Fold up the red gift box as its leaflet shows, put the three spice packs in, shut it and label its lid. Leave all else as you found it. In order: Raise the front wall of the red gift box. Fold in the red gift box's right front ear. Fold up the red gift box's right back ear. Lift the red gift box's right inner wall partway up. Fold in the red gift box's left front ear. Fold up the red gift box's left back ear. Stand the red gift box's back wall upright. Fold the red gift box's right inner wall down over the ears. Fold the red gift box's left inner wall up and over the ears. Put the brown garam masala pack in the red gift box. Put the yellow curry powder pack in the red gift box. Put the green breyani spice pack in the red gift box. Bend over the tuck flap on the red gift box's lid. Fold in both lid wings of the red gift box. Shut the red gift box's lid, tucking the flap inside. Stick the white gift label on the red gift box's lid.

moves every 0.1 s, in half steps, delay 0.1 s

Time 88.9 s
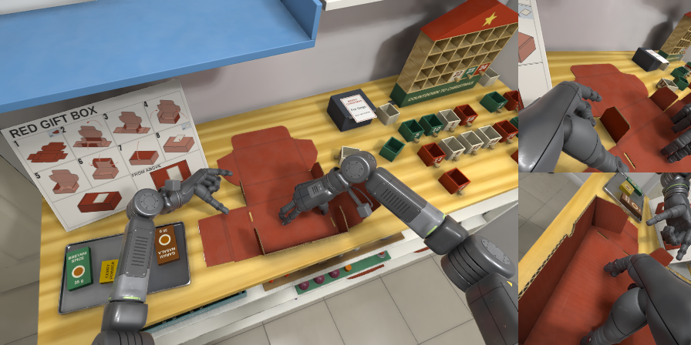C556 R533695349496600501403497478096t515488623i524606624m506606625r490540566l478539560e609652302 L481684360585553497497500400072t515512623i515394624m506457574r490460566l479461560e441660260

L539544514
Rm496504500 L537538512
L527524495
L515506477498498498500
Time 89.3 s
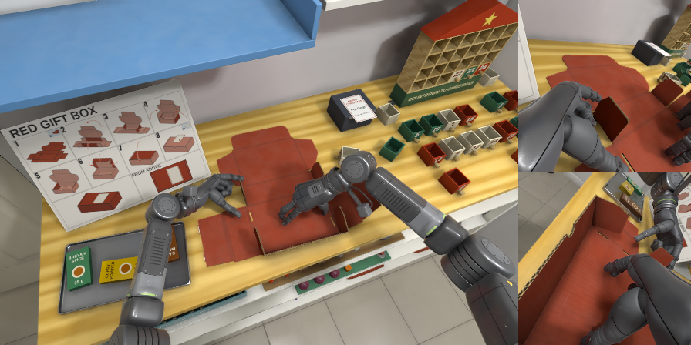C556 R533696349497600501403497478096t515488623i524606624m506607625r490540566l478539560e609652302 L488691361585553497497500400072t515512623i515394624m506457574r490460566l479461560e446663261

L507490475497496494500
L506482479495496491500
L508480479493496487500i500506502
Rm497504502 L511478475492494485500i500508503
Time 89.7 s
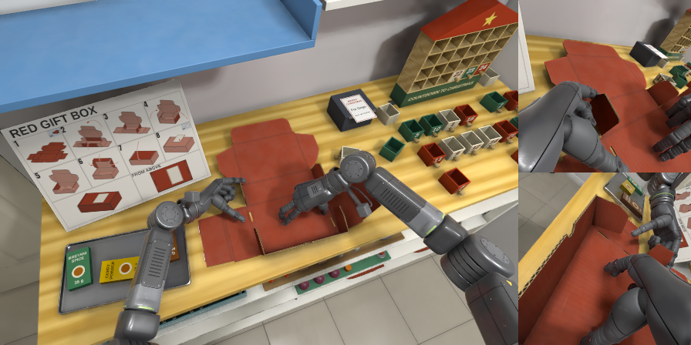C556 R533696349497600501403497478096t515488622i524606624m506606624r490540566l478539560e609652302 L490688356588548499501497400075t515512623i515388621m506457574r490460566l479461560e442666255

L513478471492492485500i500510504
L514480467490490485500i500511504
L514482463486488484500i500513505
L516486462484488484500i499514505e468506460
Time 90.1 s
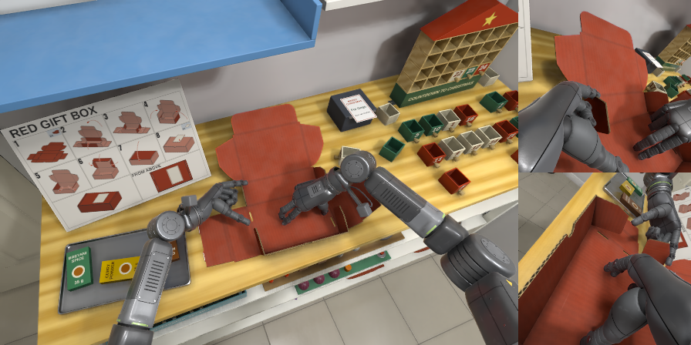C556 R533696349496600501403497477096t515488622i524606624m506606625r490540566l478539560e609652302 L493682351592538504508490401074t515512623i517389622m506457574r490460566l479461560e438669248

L518492462484488484500i498514504
L518500462481486486500
L516508464485486488500i497510502
L516514468489486489500i496506501
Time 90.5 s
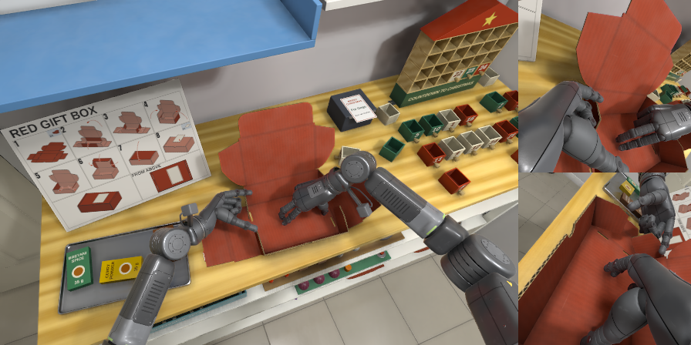C556 R533696349496600501403497478096t515488622i524606624m506606625r490540566l478539560e609652302 L496679343595530510517481403069t515512623i518399625m506457574r490460566l479461560e432670240

L513518473493486491500
L513518477495488493500i496502500
L505520487502492498500i496502500
L503520494512498501500i496501500
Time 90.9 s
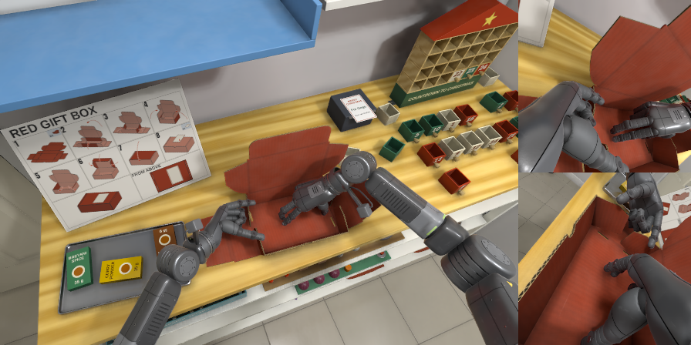C556 R533695349496600501403497478096t515488622i524606624m506606625r490540566l478539560e609652302 L499681339595526519524480405068t515512623i517402626m506457574r490460566l479461560e431673234

L500522500520500504500i495501500
L500522500518500504500
L498518500510500503500
Rt501504501m498505501 Lt495499500
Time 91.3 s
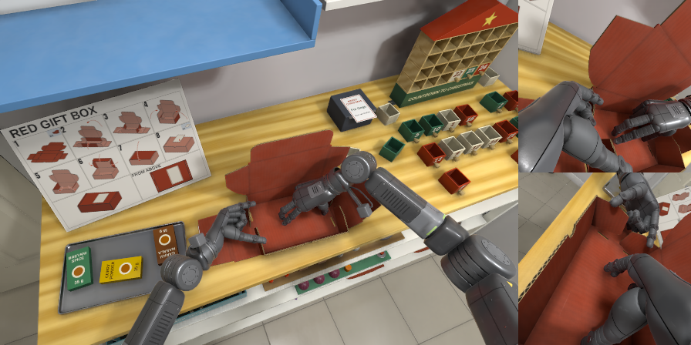C556 R533695349496600501403497478096t515488622i524606624m506606625r490540566l478539560e609652302 L499682338594525523525494403069t521513623i515401626m506457574r490460566l479461560e432675231

L498516502t492499500i497502500
Lt491499500
Lt489499500i497501500
Lt488499499i497501499
Lt488499499i498501499
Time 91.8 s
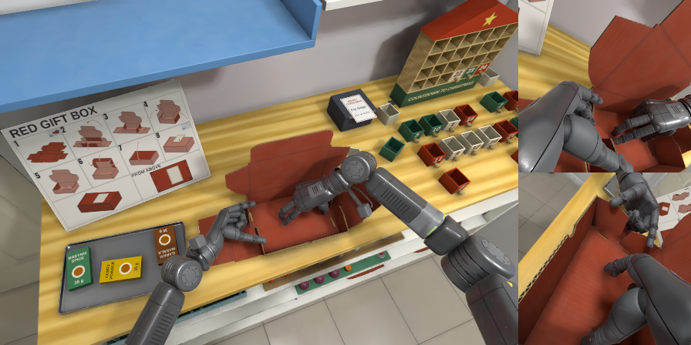C556 R533695349496600501403497478096t515488623i524606624m506607625r490540566l478539560e609652302 L499682338594525523525494403070t520513623i515400625m506457574r490460566l479461560e433675231

L498516502498500502500t487499499i498500499
Lt487498499
Rt502504500 Lt491493501i499507502
Rm498504500 L500518502t495488501i500512501
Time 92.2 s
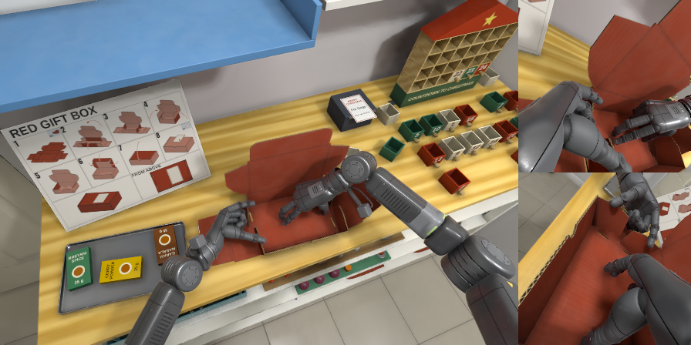C556 R533695349496600501403497478096t515488622i524606624m506607625r490540566l478539560e609652302 L499682338594525523525494403067t519511624i515401625m506457574r490460566l479461560e432675231

L500518502500500502500t496489501i500513501
L502516502t495491500i499510500
Rt501504501 Lt495490500i499511500
L500514502500500500500t494490500i498511500
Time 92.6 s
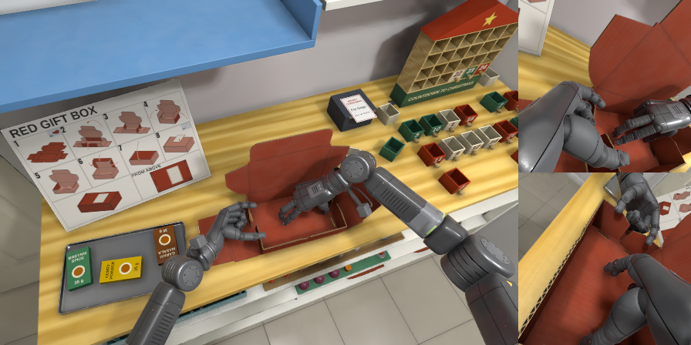C556 R533696349497600501403497478096t515488622i524606624m506607624r490540566l478539560e609652302 L499682339594526523525495403049t520497625i517410626m506457574r490460566l479461560e433675231

R498530496 L500514502t495489500i498511500
R499490494 L502514502500500502500t496499500i499503500l500500499
R501444492m498503502 Lt497496500i499508500m500500498r500500498l500500498
R503400494t500500501m500501501 L500512500t497491499i499513499m500500497r500500497l501500497
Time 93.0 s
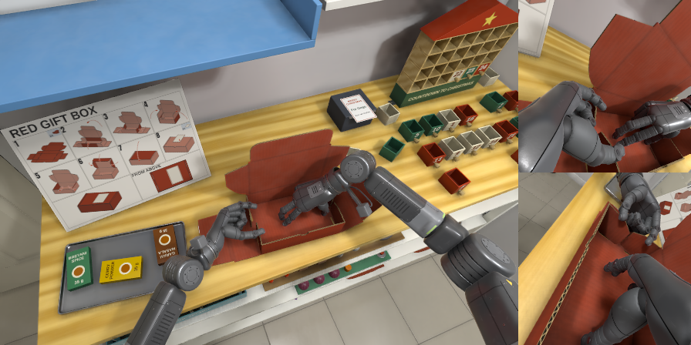C556 R533694348499600500403499478096t516491623i524606624m504610625r490540566l478539560e610652302 L499683340594526524526496403039t519489625i518415626m506457574r490460566l479461559e433676231

R515384496t499497500m502497500 Lm500500497r500500497
R540398498t499497500m502496499e531452509 L502510496500500500500t496489499i498511499m500500497r500500497l501499497
R570414506e548456499 L504510498t497490499i498512499m500500497r500500497
R593440512502500502500 Li499509499m500500497r500500497l500500498
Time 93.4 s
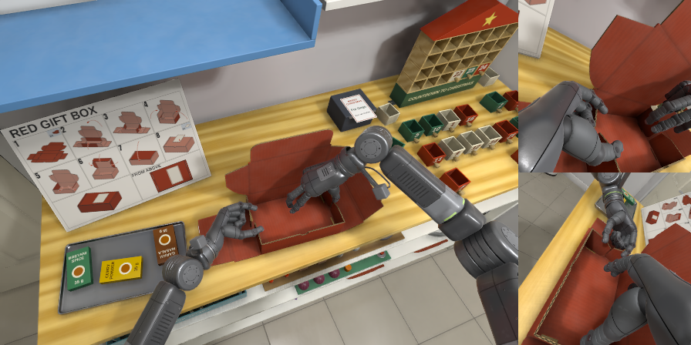C556 R541670348500600501402500478096t515488623i524606624m506606625r490540566l478539560e616641304 L499683340594525524526497403026t519481624i517424625m506456570r490460562l479460555e434676231

R605464517506500503500 L504512498498500502500t497496499i499504499m500500497r500500497l500500498
R608488520510498505500t500499500 L504512498t497501500i498500500m500500497l500500498
R612500522511496505500 Lt497503500i498498500m500499498r500499499l500499499
R610508524513496505500 Lt497503500i498498500m500499500r500499501l500500501
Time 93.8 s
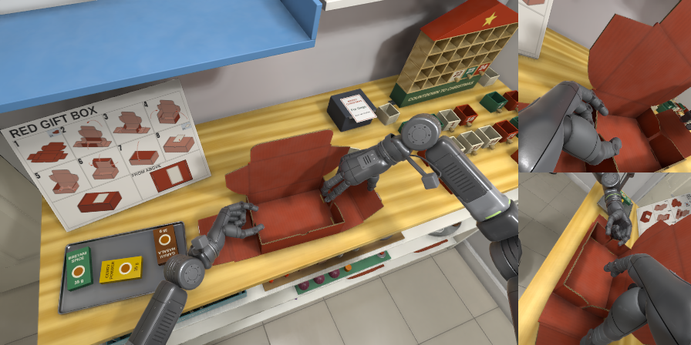C556 R560666352497600506403498477096t515488623i524606624m506606625r490540566l478539560e627639301 L499683340594526525526498403024t518480624i517425625m506456566r490460559l479460553e434676231

R602508523513496505500 Lt497503500m500500502l500500502
R565504515508498505500 Li498498500m500501503r500500503l500501502
R524500505 Lt497503500m500501503l500501502
L498512498498500500500m500500503r500500503l501501502
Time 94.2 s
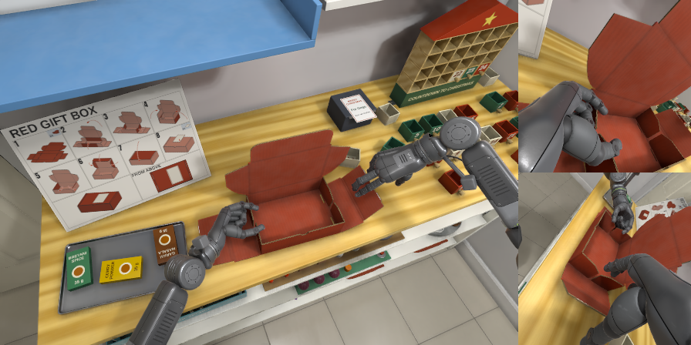C556 R578667357493599513403496475096t515487623i524606624m506606625r490540566l478539560e637639294 L500683340593526525526498403026t518481624i517424625m506457569r490459562l478460556e434676231

Lm500500503l501500502
Lt497503500i498498500
Lr500500501l500500501
Lm500500501
R498498498 Ll500500501
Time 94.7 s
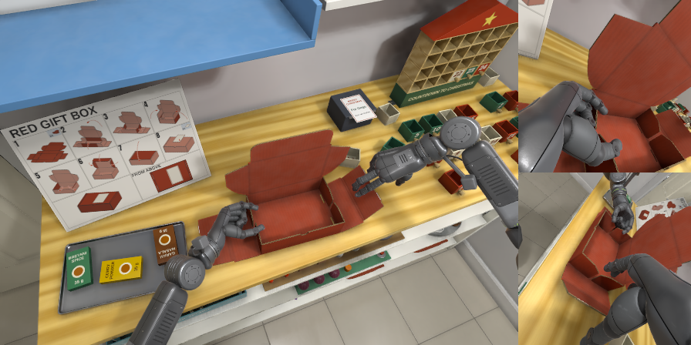C556 R577667356493599513403496475096t515487623i524606624m506606625r490540566l478539560e637639294 L499683340593525525526498404027t518482624i517423625m506457572r491459564l479461558e434676231

Lr500500501
Lt497503500
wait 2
R512508503499500506500t500506501i500495501m500494500
R525518507496500514500t500511501i500489501m500488500 Lm500500501
R531522509496500520500t500511501i500488501m500488500e511510487 L500510498
